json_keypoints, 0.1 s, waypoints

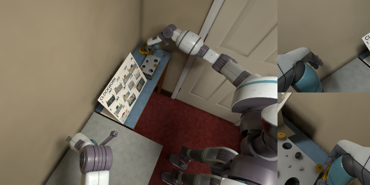R 678 -637 895, -2 0 -100, 97 24 -2, 14, tips 21 34 153, 23 83 155, 8 54 90. L 596 249 1149, 0 0 -100, -100 0 0, 119, tips 21 14 152, 30 -130 154, 6 -130 154. Base. Camera 347 257 1897, 21 -43 -88, -88 -47 2
{"right": {"points": [680.5, -637.2, 1015.3, 661.5, -641.1, 895.6, 694.9, -632.9, 895.0], "thumb": [21.3, 33.7, 153.4], "index": [22.7, 83.4, 154.8], "middle": [8.4, 53.6, 89.6]}, "left": {"points": [595.9, 248.9, 1268.6, 526.4, 248.8, 1148.7, 665.4, 248.8, 1148.6], "thumb": [21.4, 13.6, 151.9], "index": [29.9, -129.7, 153.6], "middle": [5.8, -130.2, 154.5]}, "base": [0.0, 0.0, 0.000]}

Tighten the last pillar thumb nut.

{"right": {"points": [658.2, -646.1, 1015.2, 642.6, -647.1, 895.1, 675.4, -638.9, 895.5], "thumb": [21.1, 34.4, 153.3], "index": [22.9, 81.5, 154.4], "middle": [8.4, 54.6, 91.6]}, "left": {"points": [595.4, 249.0, 1268.7, 525.8, 249.0, 1148.7, 664.8, 249.0, 1148.7], "thumb": [21.4, 13.5, 151.9], "index": [29.9, -129.6, 153.6], "middle": [5.8, -130.1, 154.5]}, "base": [0.0, 0.0, 0.001]}
